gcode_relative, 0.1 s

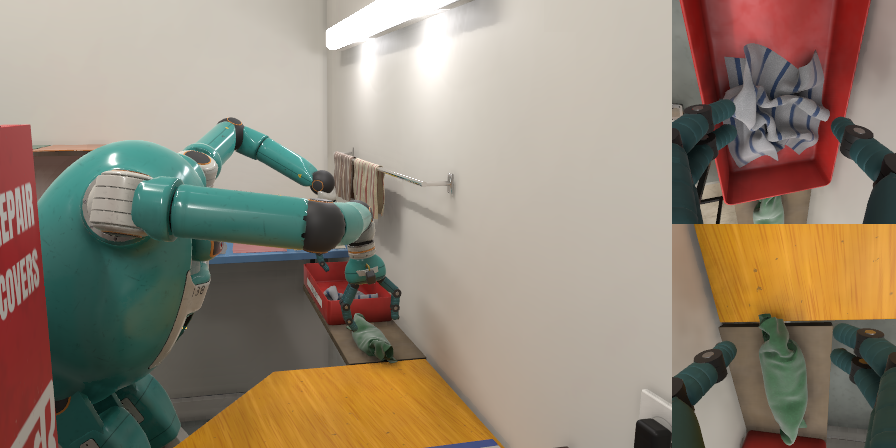R 507 73 811, 17 3 -98, -97 -19 -17, 79, tips 0 -49 146, 12 48 147, -12 48 147. L 431 512 835, 23 5 -97, 95 19 24, 79, tips 0 49 146, 12 -47 147, -12 -48 147. Base. Camera 450 -1302 1276, -2 98 -18, 100 2 0

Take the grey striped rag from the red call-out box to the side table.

T2 G91 G1 X-2.8 Y11.0 Z-1.7 A0.0 B0.0 C0.0 S79.9
